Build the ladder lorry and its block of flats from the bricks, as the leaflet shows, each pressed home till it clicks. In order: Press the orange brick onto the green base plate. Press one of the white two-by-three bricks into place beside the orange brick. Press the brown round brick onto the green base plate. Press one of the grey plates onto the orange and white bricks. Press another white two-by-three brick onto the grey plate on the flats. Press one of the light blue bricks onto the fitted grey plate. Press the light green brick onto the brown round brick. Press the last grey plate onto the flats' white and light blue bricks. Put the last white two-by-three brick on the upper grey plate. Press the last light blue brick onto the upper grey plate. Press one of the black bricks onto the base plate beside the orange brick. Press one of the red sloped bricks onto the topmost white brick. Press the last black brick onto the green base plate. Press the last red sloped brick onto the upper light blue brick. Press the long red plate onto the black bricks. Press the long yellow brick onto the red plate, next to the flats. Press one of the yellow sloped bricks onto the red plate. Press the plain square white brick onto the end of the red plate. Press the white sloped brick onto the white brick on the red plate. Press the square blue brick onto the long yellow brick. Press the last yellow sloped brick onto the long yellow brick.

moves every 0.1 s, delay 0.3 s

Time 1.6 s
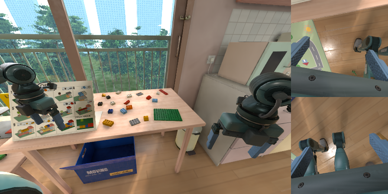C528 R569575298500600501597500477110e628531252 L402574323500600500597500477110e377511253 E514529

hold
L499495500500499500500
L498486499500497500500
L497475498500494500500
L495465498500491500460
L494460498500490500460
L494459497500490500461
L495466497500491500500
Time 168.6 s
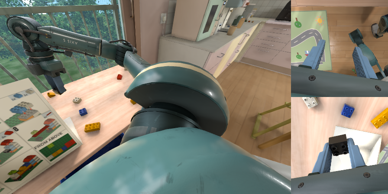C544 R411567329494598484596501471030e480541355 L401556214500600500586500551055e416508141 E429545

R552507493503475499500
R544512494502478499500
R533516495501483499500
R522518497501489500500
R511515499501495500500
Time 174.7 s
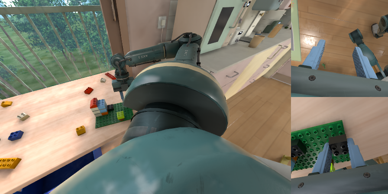C544 R476600342508597476595500531030e545533357 L401556214500600500586500551055e416508141 E429545

hold
R500501500
hold
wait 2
R499503499499500500500
R499506498499500501500
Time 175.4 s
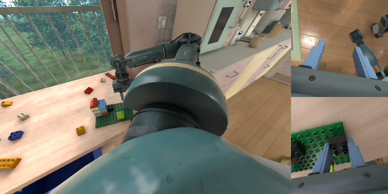C544 R476601342508597476595500531030e545533357 L401556214500600500586500551055e416508141 E429545

R499507498
R500504499
R500503500
R500504501
R500507500
R500509500
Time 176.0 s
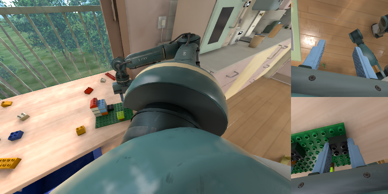C544 R475603342507597476595501531030e545533357 L401556214500600500586500551055e416508141 E429545

R500512500
R500514500
R500515500
hold
hold
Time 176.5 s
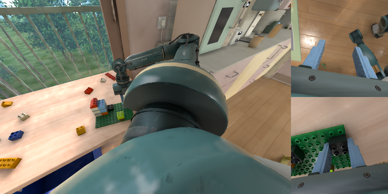C544 R475605342507597476595500531030e544534358 L401556214500600500586500551055e416508142 E429545

R500508500
R500502500500500500510
R500501500500500500508
hold
hold
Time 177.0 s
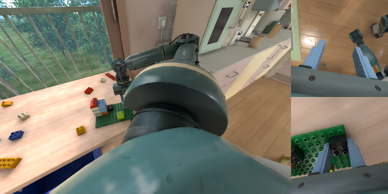C544 R475605342507597476595500531035e544534358 L401556214500600500586500551055e416508142 E429545

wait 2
R501491499
R499483500500501500500
R489479505501509501500
R479483509502517500500
R470488513503525500500
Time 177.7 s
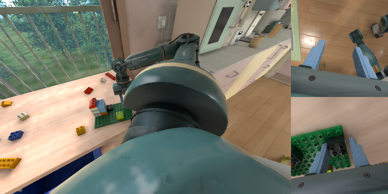C544 R475602342507597476595500531038e545533357 L401556214500600500586500551055e416508141 E429545

R465493515504530500524
R463496517504533500500
R462498517504533499500
R462498517504533499500
R462498516504532499500
